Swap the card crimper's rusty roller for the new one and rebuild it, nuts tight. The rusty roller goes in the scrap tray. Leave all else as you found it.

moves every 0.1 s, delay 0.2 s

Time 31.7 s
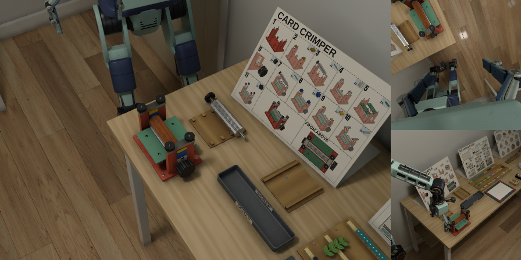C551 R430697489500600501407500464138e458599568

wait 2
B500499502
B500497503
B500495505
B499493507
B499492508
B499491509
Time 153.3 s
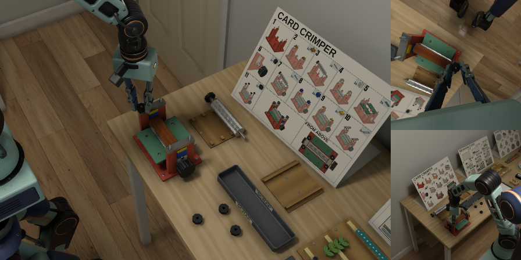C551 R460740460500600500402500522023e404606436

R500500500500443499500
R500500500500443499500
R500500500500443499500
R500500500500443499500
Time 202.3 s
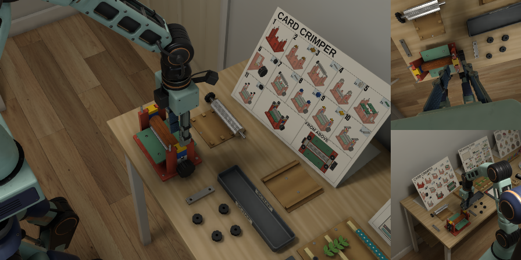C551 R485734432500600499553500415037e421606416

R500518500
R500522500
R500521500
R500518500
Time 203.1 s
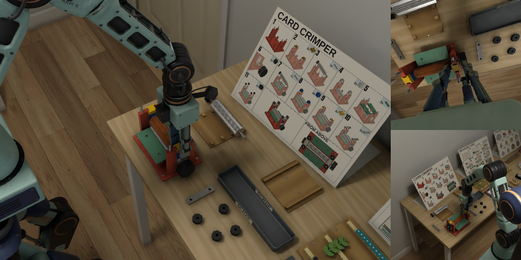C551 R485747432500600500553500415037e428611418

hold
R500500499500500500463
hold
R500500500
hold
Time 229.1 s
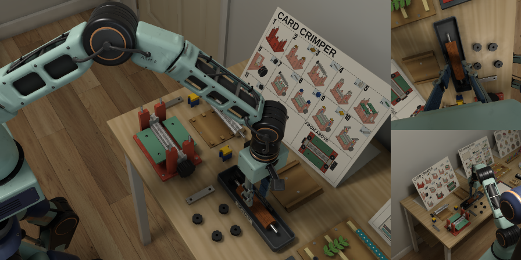C551 R532757403500600501415501447040e458641416

R491500551
R490500554
R489500555
R489500555
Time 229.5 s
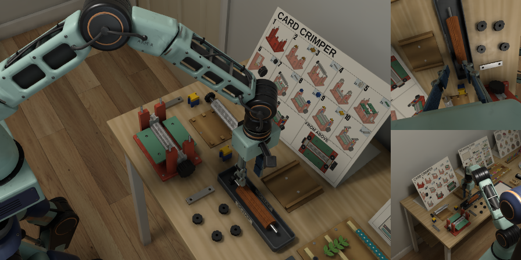C551 R529757420500600500415500447041e455640425

R489500556
R488500556
R489500555
R489500555
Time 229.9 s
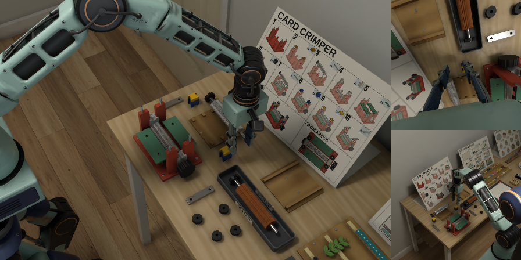C551 R525757444500600500415500447041e450640437

R491500546
R493500536
R496500523
R498500511
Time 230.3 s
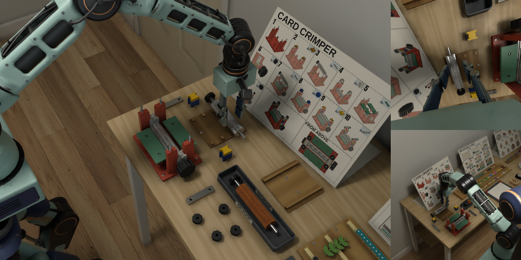C551 R520757467500600500415500447041e446643448

R499500503
hold
hold
R500500500
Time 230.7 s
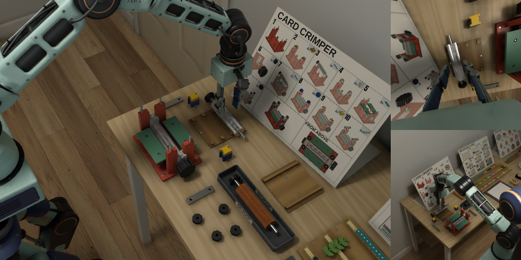C551 R519757474500600500415500447041e445644451

R500501500
R500506500
R499512501500501500500
R499517501
R499518501
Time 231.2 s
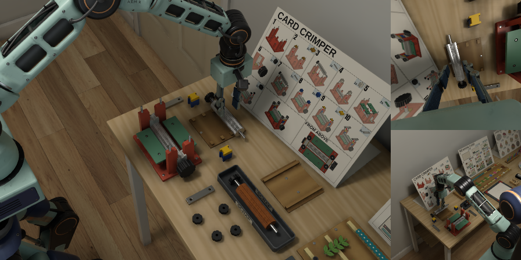C551 R519758474500600500415500447041e446645451

R499515500
R500509501
R500504501
hold
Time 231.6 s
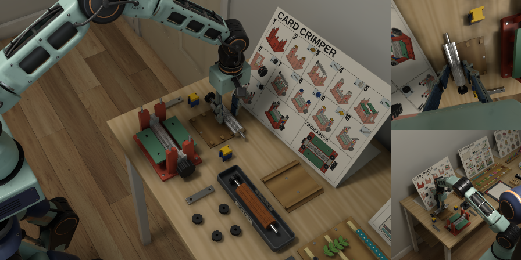C551 R518766474500600500415500448041e447648452

hold
R500500500500500500460
hold
hold
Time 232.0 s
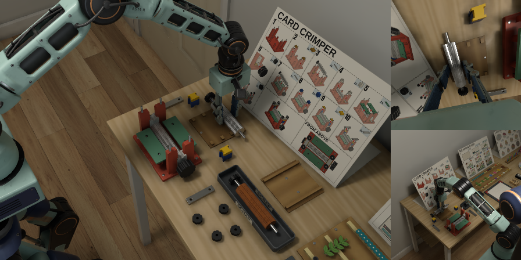C551 R518767474500600500415500448041e447649452

hold
hold
hold
hold
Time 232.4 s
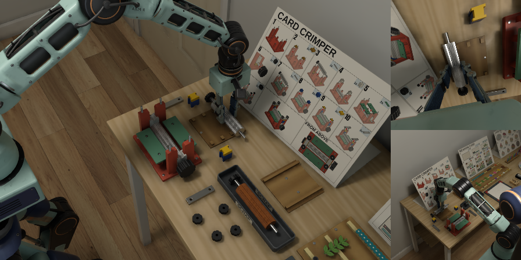C551 R518767474500600500415500448030e447649452

hold
R500491499
R500481499
R500468500
R499459500
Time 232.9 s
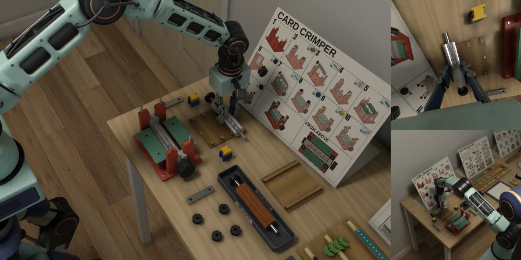C551 R518766474500600500415500448030e447648452

R498456499
R495457497
R486459492
R476461485
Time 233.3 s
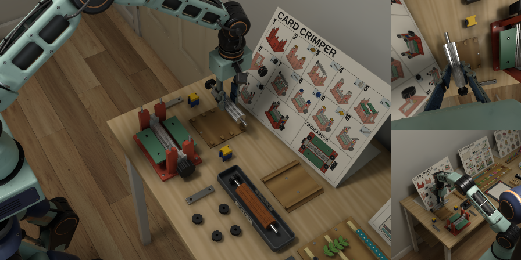C551 R518750474501600500415501448030e443639450

R464470478
R455482473
R452492472
R451497471
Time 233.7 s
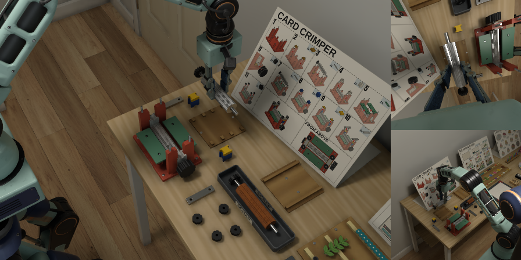C551 R508734468501600501415501448030e432624444

R453499471
R456499473
R465499479
R476501486
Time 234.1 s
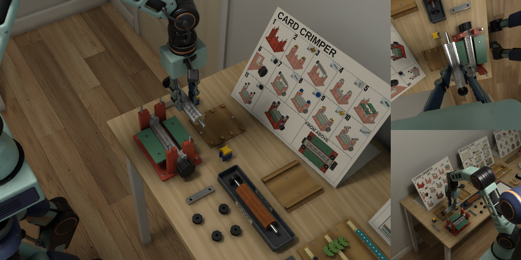C551 R487732456501600501415501448030e417610435

R489507493
R497513498
R500513500
R500509500
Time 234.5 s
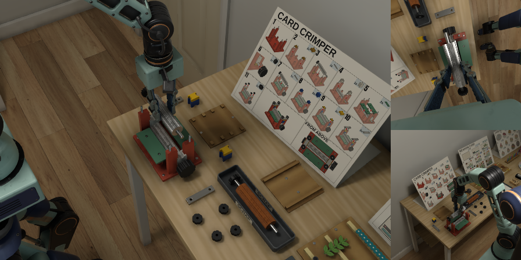C551 R475733449501600500415501448030e410606430

R500504500
R500500500
hold
hold
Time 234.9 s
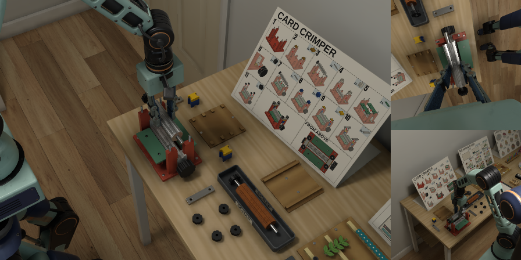C551 R475738449500600500415500448030e413607432

R500503500
R500509500
R500514500
R500517500
R500517500
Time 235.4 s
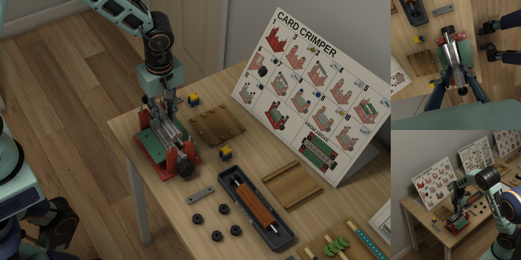C551 R475740449500600500415500448030e414608433

R500515500
R500509500
R499505499
hold
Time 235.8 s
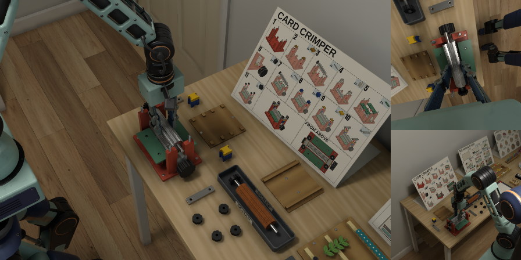C551 R475748449500600500415500448030e418611436

R500500500
hold
hold
hold
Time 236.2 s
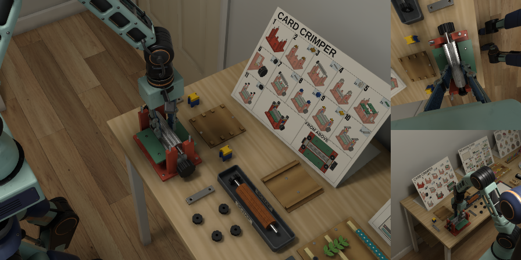C551 R475750449500600500415500447030e419612436

hold
R500500500
R500502500500499500500
R500503500
R500504500
R500505500
R500505500
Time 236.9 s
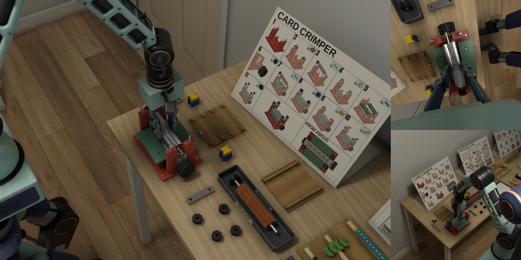C551 R475751449500600500415500447030e420612437

R500504500
R500504500
R499504500
hold
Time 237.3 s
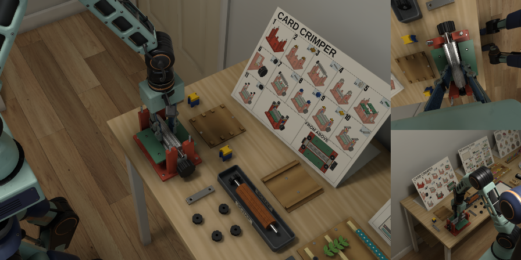C551 R475753449500600500415500447030e422614438

R500499500
hold
hold
hold
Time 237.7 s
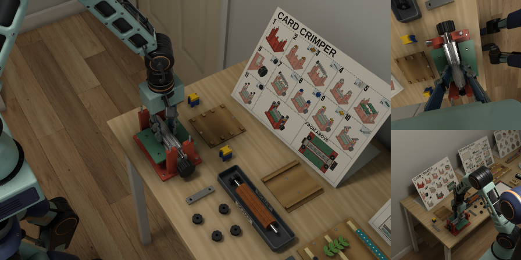C551 R475754449500600500415500447030e422614438

hold
hold
R500500500500500500514
hold
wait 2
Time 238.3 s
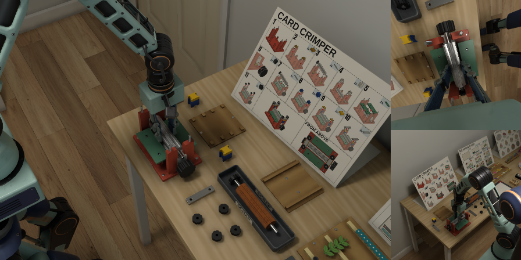C551 R475754449500600500415500447033e422614438

hold
hold
R500491500
R500481500
R499470500
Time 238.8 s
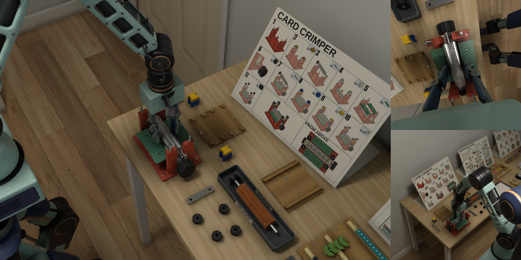C551 R475754449500600500415500447044e422614438

R499464500500500501493
R500466500
R502471500500499500500
R507484499500492500500
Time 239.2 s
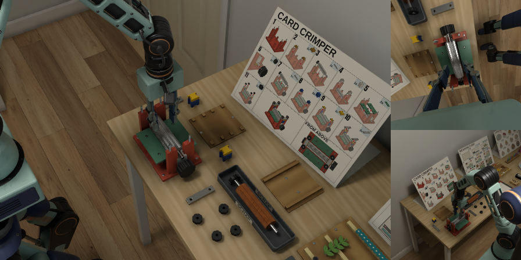C551 R475740449500600500415500447037e415609434

R515495497499482500500
R529500496499468500500
R540500494499455500500
R549501492500448500500
